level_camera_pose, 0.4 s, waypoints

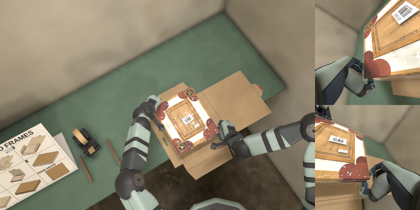R 175 1230 335, -31 95 4, 12 0 99, 6, tips 13 26 90, 16 50 90, 5 38 53, -8 36 46. L -91 1227 444, -11 99 5, -43 0 -90, 8, tips 12 -24 91, 15 -52 92, 6 -38 53, -8 -35 47. Base. Camera 2099, -6 93 35, 100 6 0
R544808334469595504512500599006t500500500i500500500m500500500r500500500 L477807361489599505457500410008t500500500i500500500m500500500r500500500 B500500500

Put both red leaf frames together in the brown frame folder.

R542808334469595504512500599000t503511495i501493496 L479807361490599505456500410000t503491495i502510494 B480488506
